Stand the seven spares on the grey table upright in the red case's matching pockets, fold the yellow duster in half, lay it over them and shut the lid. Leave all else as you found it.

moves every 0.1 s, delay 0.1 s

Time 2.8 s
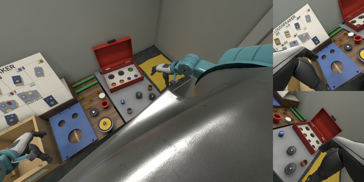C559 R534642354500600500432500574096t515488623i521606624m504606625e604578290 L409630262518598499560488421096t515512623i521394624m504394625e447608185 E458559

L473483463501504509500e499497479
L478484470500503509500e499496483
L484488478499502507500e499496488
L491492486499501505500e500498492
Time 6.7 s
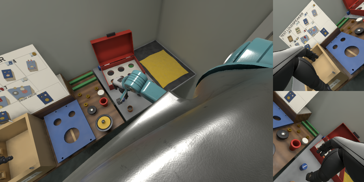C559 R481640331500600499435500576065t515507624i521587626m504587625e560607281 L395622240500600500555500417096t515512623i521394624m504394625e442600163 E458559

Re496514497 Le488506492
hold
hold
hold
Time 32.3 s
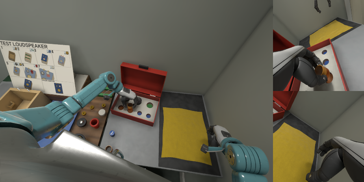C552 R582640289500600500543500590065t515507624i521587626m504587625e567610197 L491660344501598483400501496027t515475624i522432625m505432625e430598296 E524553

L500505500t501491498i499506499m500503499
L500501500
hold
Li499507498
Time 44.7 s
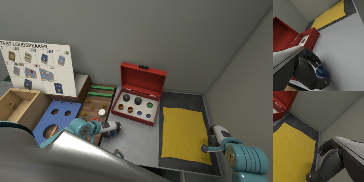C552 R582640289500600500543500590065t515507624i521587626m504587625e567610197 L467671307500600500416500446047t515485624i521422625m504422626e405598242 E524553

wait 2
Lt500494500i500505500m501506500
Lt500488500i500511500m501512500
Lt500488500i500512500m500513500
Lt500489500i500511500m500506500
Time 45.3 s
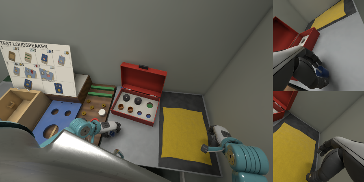C552 R582640289500600500543500590065t515507624i521587626m504587625e567610197 L467671307500600500416500446032t515477624i521430625m504430626e405598242 E524553

Lt500497500i500505500m500505500
Li500501499m500502499
Lt501493497i499504498m500503498
Lt502486496i499508497m500504498
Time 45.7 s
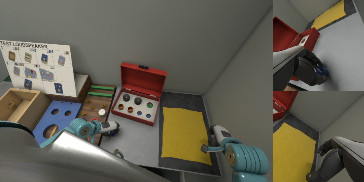C552 R582640289500600500543500590065t515507624i521587626m504587625e567610197 L467671307500600500416500446024t515474625i522435626m504435626e405598242 E524553

L500494500t501490497i499506498m500502499
L500484500i500507499m500503500
L500471501m500503499
L501459502500499500500
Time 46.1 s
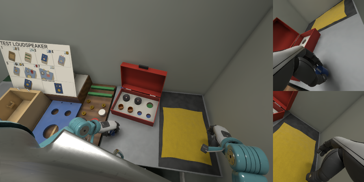C552 R582640289500600500543500590065t515507624i521587626m504587625e567610197 L467666307500600500416500446022t515472624i521435625m504435625e404597241 E524553

L510459508500500500500t501491498i499507498m500504499
L524471519500502500500t501489498
L535484529499503500500t501488497i499508497e526522534
L540494534499503500500t501487497i500509498m501505499e534523539
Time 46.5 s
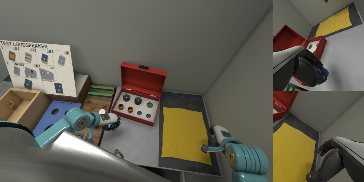C552 R582640289500600500543500590065t515507624i521587626m504587625e567610197 L472653311500600501415500447021t515472624i521435625m504436625e405598245 E524553

L541498535500503500500t501486496e536520540
L541500534500503500500i499510497e537515540
L542500534500503499500t501485496i499510497m500506498e538511539
L542499535501503499500e539506538
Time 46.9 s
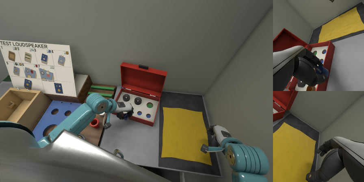C552 R582640289500600500543500590065t515507624i521587626m504587625e567610197 L488651325500600499413499451021t515472624i522436626m504436626e420606262 E524553

L536506530501503500500
L527519523
L516527513500501500500
L507526505500501499500
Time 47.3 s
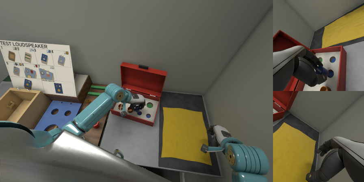C552 R582640289500600500543500590065t515507624i521587626m504587625e567610197 L503655338500600500411499454021t515472624i521436625m504437626e434608275 E524553

L501519501
hold
hold
hold
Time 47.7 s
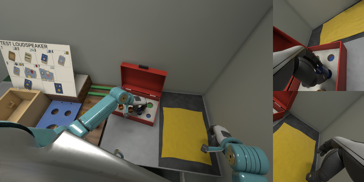C552 R582640289500600500543500590065t515507624i521587626m504587625e567610197 L505663339500600500411500455021t515472624i521436625m504437626e437608277 E524553

L501503499
L502507499
L502509499
L501509500
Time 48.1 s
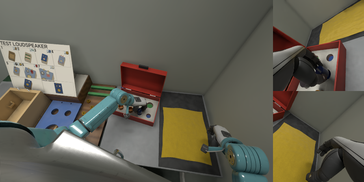C552 R582640289500600500543500590065t515507624i521587626m504587625e567610197 L506665339500600500411500455021t515472624i521436625m504437626e437608276 E524553

L500510500
L500510500
L500507500
hold
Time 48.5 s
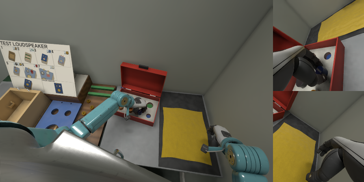C552 R582640289500600500543500590065t515507624i521587626m504587625e567610197 L506669339500600500411500455021t515472624i521436625m504437626e438608276 E524553

hold
hold
Lt500492499i500505499m500503499
L500501500t500501500i500501500m500501500
Li500499500m500499500
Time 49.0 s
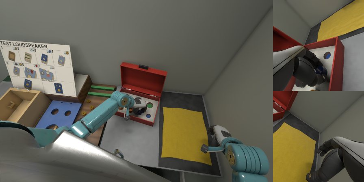C552 R582640289500600500543500590065t515507624i521587626m504587625e567610197 L506669339500600500411500455022t515473625i522436626m504437626e438608276 E524553

L500500500t500501500i500498500m500498500
L500499500t500501500i500497500m500497500
L500496500t500502500i500497500m500497500
L500488500t500508500i500492500m500490500
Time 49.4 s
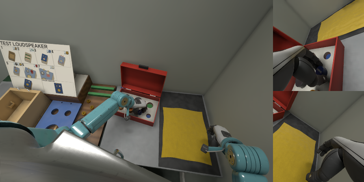C552 R582640289500600500543500590065t515507624i521587626m504587625e567610197 L506669339500600500411500455026t515475624i522433626m504434626e438608276 E524553

L500478501t500510500i500490500m500489500
L500466502t500507500
L500458503501499500500
L499460506503494498500
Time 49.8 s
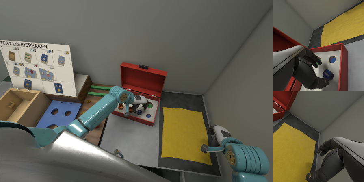C552 R582640289500600500543500590065t515507624i521587626m504587625e567610197 L506655340500600501411501454045t514484624i522423626m504423626e436608277 E524553

L498466510505489495500e501503489
L498470512507486493500
L499471514508485493500
L499472515508484494500e500502494
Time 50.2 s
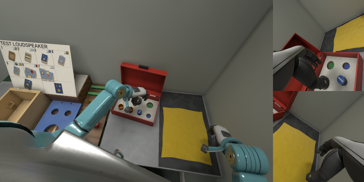C552 R582640289500600500543500590065t515507624i521587626m504587625e567610197 L505643344507599509420511441046t514484624i522423626m504423626e436609274 E524553

L499472515508484494500e499501496
L498472515508485493500e502501495
L498471515508485493500e502501497
L499472515508485493500e500500502
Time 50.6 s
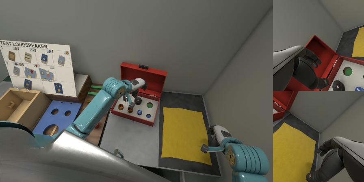C552 R582640289500600500543500590065t515507624i521587626m504587625e567610197 L505631351513597522437526427046t514484624i522423626m504423626e437609271 E524553

L499472516508485493500e499499505
L499472515508485493500e504499504
L500473515508485494500e508500503
L502476517508485494500e509499508
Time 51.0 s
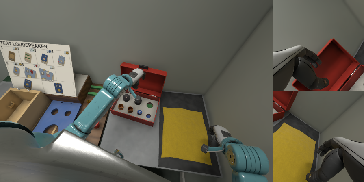C552 R582640289500600500543500590065t515507624i521587626m504587625e567610197 L505619358516592537457540419046t515484624i522423626m504423626e437609272 E524553

L503481521507487494500e508498513
L505487527505492496500e510495520
L508492531e511492526
L510497532e508490530
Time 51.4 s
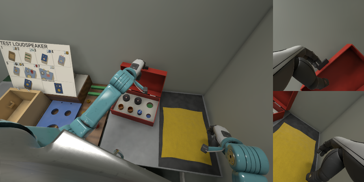C552 R582640289500600500543500590065t515507624i521587626m504587625e567610197 L506611368516587547473549417046t515484624i522423626m504423626e441608278 E524553

L510502530e504489529
L507510521e502492517
L503516510500500500500e501497505
L501517503
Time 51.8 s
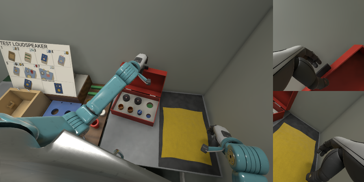C553 R582640289500600500543500590065t515507624i521587626m504587625e567610197 L510614379515587547473549417046t515484624i522423626m504423626e444604288 E524553

L500514501
L500508500
hold
hold
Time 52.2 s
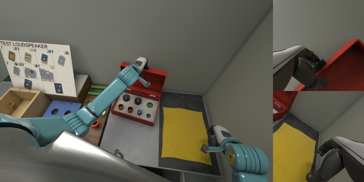C552 R582640289500600500543500590065t515507624i521587626m504587625e567610197 L510618379515587547473549417046t515484624i522423626m504423626e444605288 E524553

hold
L499498496499500500500t501493500i499506500m500507500
L497496491498500501500t501487500i499512500m500512500
L495495488496500502500t500487500i500504500m500513499
L495494485495500502500t500488500i500497500m500507499
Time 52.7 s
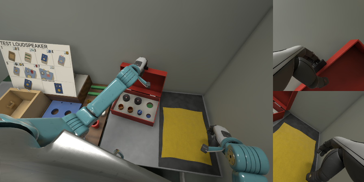C553 R582640289500600500543500590065t515507624i521587626m504587625e567610197 L509618377515588546473548417035t515478625i521427626m504428626e443605287 E524553

L494494482494500502500t500499499i500504499m500502499
L493495479494500502500t501488496i500514497m501505498
L492497477t503475490i499523494m501510496
L492499474t504468486i499523492m501513494
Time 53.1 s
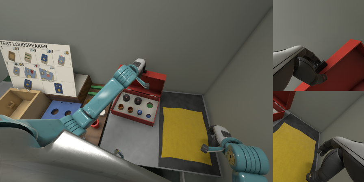C553 R582640289500600500543500590065t515507624i521587626m504587625e567610197 L507616370512591538471540413023t515471624i521433625m504433626e441605285 E524553

L491501472502500499500
L491505471506500498500t504471486i499522491m500512495
L490507469509500497500t504469486i499521492
L489509467511500496500t504468485m500511497
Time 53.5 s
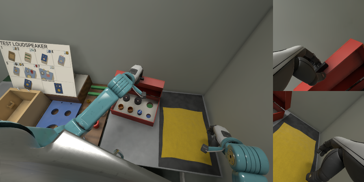C553 R582640289500600500543500590065t515507624i521587626m504587625e567610197 L503617358513591540472542414013t516467623i521439624m504438624e436608275 E524553

L488514466512500496500i500519492m500511497e479502449
L488517466514500496500t502477489e485498443
L489520468514499496500t502481492i500514495m501507498e494495440
L489521472514499495500t501485494i499510496m501504498e502493443
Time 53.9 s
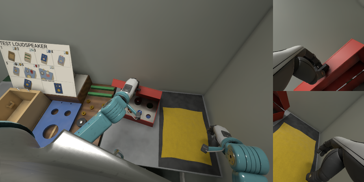C553 R582640289500600500543500590065t515507624i521587626m504587625e567610197 L498623344519580558475561424004t516462622i521444623m504443624e428609247 E524553

L491521476513500495500t500490496i499506498m500502499e507493452
L493522480511500497500t500494498i500503499m500501500e505493468
L495522482509500497500t500497499i500501500m500500501e492495490
L495524483510500497500t499499500i500499501m500499501e476497514
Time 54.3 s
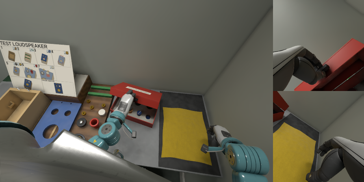C552 R582640289500600500543500590065t515507624i521587626m504587625e567610197 L495632335522567571480574436006t516464623i521443624m504442624e428606234 E524553

L495528482513500496500t499500500e474499528
L495531482514501495500t500501500i500499500e485502529
L495532485512501495500t501499500m500501500e500505523
L496531488510500496500t501498500
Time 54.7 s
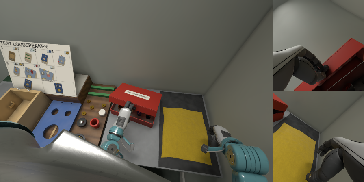C552 R582640289500600500543500590065t515507624i521587626m504587625e567610197 L493641329526553581483585449009t515466623i521442625m504441625e421606243 E524553

L498529492508500497500t501496500i500502500m500502500
L499525495507500498500t500494498i500504499m500502499
L500518498505500499500t500496499i500502500
L500511500503500499500i500501500
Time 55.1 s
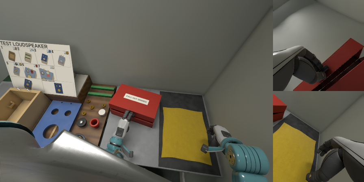C552 R582640289500600500543500590065t515507624i521587626m504587625e567610197 L492653325529541587487591461008t515466624i521443624m504442625e427609250 E524553

L500505501t501498500i500499501
Lm500500501
Lt500499500i500498501
L501501502
Lt500499500
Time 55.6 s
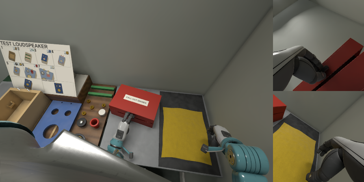C552 R582640289500600500543500590065t515507624i521587626m504587625e567610197 L492655325529538588488593464008t515466624i521444625m504442626e430610252 E524553

R500494504501500499500e506499502 L501501501i500499500
R499485508503501498500e513499505 Lt501500500i500499500m500500499
R498479511504501498500e511500509 L499500498t500501500m500499500
R497478512504501498500e503501512 L498500494t500502500i500498500m500498500
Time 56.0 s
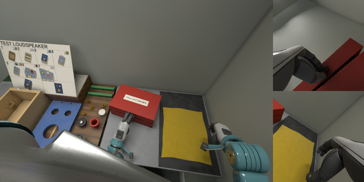C552 R582636291502600503544497590065t515507624i521587626m504587625e569610198 L492656324529538588488593464009t515467624i521443625m504442625e430610252 E524553

R497477513504501498500 L496500489t500503500i500498500m500497500
R497477513505501498500 L495498485t500505500i500495500m500495500
R497477513505501498500e505500515 L495490487496499502500t500510500i500489501m500489500
R498477513504502497500e512498515 L498479494490499503500t500514500i500484501m500485500
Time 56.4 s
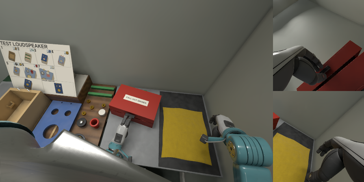C552 R580626297505599509545490589065t515507624i521587626m504587625e570610203 L490655319529539588488592463017t515471624i521439625m504438625e428609249 E524553

R498476512504502497500e511498517 L499469498485499504500t500517500i500482500m500483500
R498476512505501498500 L500462499483499505500t500514500i500485500m500485500e478483463
R497477513505501498500 L500461502482499506500
R497478513504501498500e504498518 L500462506482499506500e506488459
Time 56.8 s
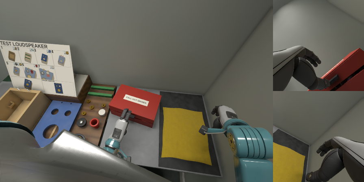C552 R580616302508598516546482587065t515507624i521587626m504587625e573610210 L490643318524559577483580443055t515488625i521418625m504418626e418603237 E524553

R498481511504501498500e511496516 L500467511484500505500e513494473
R499485508503501498500e511496512 L501472516487500503500e507502497
R499488507502501499500e505498510 L502477519487499503500e495508525
R499492504 L502480525485499505500e490513549
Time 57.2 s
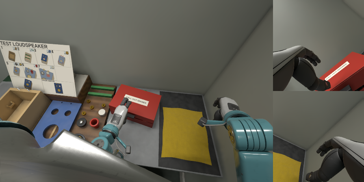C552 R579608307512597521547476585065t515507624i521587626m504587625e576608218 L489629324518578560479563425060t515491625i521416626m504416625e419602230 E524553

L503482531482500506500
L503482535480500506500
L503482535480500506500
L503483536480500506500
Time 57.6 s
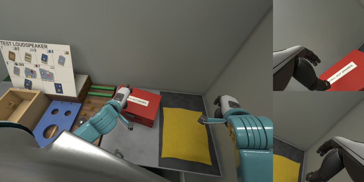C552 R579607307512597521548476585065t515507624i521587626m504587625e576608219 L490623335512591540476542412060t515491625i521416626m504416625e419606250 E524553

L502484536481500506500
L501486533485504505500
L500489529489508505500
L499492524494513504500
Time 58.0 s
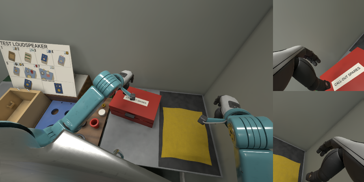C553 R579608307512597521548476585065t515507624i521587626m504587625e576608219 L490617349505598517470518406060t515491625i521416626m504416625e428607276 E524553

L499493520497517503500
L499495519499519503500
L499495519500520503500
L499496519500520502500
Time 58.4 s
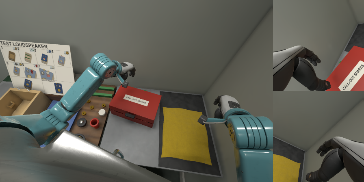C552 R579608307512597521548476585065t515507624i521587626m504587625e576608219 L490614357502599512447511416060t515491625i521416626m504416625e426601289 E524553

L498496519500519502500
L498497519499519502500
L498497519499519503500
L499497519500520503500
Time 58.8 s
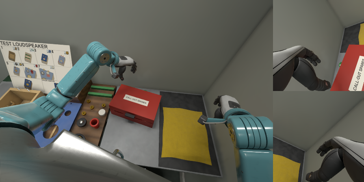C552 R579608307512597521548476585065t515507624i521587626m504587625e576608219 L489613365502599510425508434060t515491625i521416626m504416625e422594298 E524553

L499497519500520503500
L498497519500519502500
L498497519499519502500
L498497519499520503500
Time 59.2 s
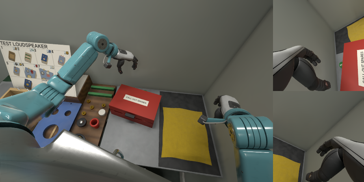C552 R579608307512597521548476585065t515507624i521587626m504587625e576608219 L488612373501600509409505458060t515491625i521416626m504416625e423587307 E524553

L499497518500519503500
L499498515500516503500
L499498512500512502500
L499499507500507501500
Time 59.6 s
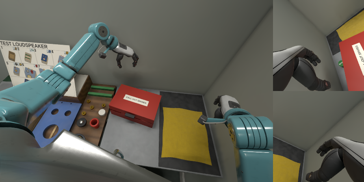C552 R579608307512597521548476585065t515507624i521587626m504587625e576608219 L488610380499600508402500483060t515491625i521416626m504416625e428579315 E524553

hold
hold
hold
R500502501 L500502500
R500509501e491510500 L500508500e500509500
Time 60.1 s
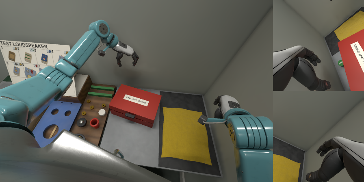C552 R579608307512597521548476585065t515507624i521587626m504587625e576608219 L487610382499600508401500487060t515491625i521416626m504416625e430577317 E524553

R500517500e485521500 L500517500e500518501
R500524500e484527499 L500525500e499525501
R500527501e485526497 L500528501e499526501
R500525500e488524498 L500525501e499524501
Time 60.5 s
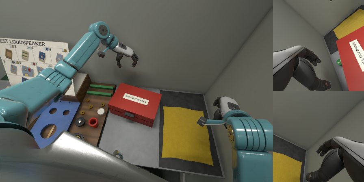C553 R578609306511597521548476585065t515507624i521587626m504587625e569611216 L487612380499600508401500486060t515491625i521416626m504416625e429580316 E524553

R500521500e490523500 L500521500e498522502
R500520500e491523501 L500520500e497522502
R500521500e491523501 L500521500e498523502
R500520500e491523501 L500520500e498522503
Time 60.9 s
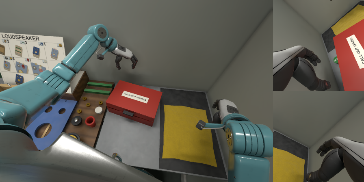C552 R577610304512597521548476585065t515507624i521587626m504587625e565611214 L486613378499600508401500486060t515491625i521416626m504416625e428580314 E524553

R500519500e489522502 L500518500e497521503
R500515500e488522504 L500515500e497520504
R500509500e488518506 L500508500e497515504
R500502500e491509504
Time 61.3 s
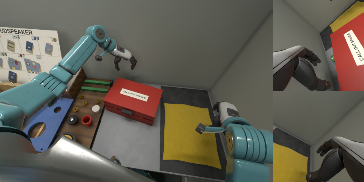C552 R576608301512597521548476585065t515507624i521587626m504587625e559612213 L485611375499600508401500486060t515491625i521416626m504416625e425581313 E524553

Re496502501
hold
hold
L500501500
